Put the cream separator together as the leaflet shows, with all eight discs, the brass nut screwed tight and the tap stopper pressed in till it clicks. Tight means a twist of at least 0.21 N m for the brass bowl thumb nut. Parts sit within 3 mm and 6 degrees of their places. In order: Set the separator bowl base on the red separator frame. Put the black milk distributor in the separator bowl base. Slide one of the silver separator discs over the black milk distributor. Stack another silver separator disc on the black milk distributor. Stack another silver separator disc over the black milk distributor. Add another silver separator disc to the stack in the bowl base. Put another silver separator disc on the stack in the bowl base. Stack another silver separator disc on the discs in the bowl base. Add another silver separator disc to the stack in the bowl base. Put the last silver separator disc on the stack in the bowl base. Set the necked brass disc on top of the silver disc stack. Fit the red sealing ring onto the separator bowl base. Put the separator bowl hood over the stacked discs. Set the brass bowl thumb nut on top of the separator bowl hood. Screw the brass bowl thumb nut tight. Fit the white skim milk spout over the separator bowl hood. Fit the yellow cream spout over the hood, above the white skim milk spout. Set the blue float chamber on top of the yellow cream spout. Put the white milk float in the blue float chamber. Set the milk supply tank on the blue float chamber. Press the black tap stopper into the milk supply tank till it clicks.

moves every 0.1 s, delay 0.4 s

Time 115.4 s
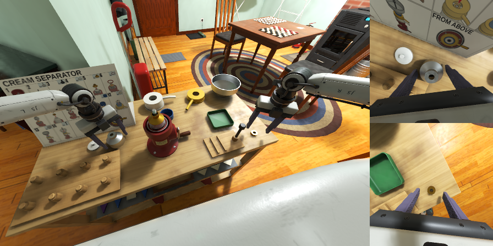C552 R588624336500600500594500467077e629537276 L418630325500600500566500575092e386536263 E485552

hold
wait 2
L500498500500500500494
L500488500
L502475500
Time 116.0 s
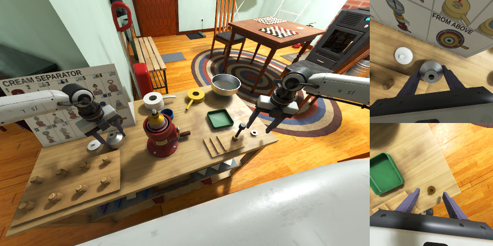C552 R588624336500600500594500467077e629537276 L418630325500600500566500575070e386536263 E485552

L506463500500499500500
L511455500500497500500
L517451499499496500500
L522452499499496500500
L528454500500495500500e511475506
